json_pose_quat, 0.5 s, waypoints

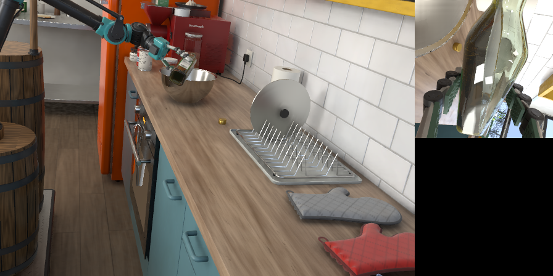R 300 754 1100, 65 68 -34, 25 24 94, 61. Camera 2014 325 1469, -89 30 -35, 27 95 13
{"arm": {"position": [0.300, 0.754, 1.100], "rotation": [0.210, 0.312, 0.758, 0.533], "gripper": 0.061}}

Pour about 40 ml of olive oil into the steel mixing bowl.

{"arm": {"position": [0.300, 0.754, 1.101], "rotation": [0.223, 0.294, 0.764, 0.529], "gripper": 0.051}}
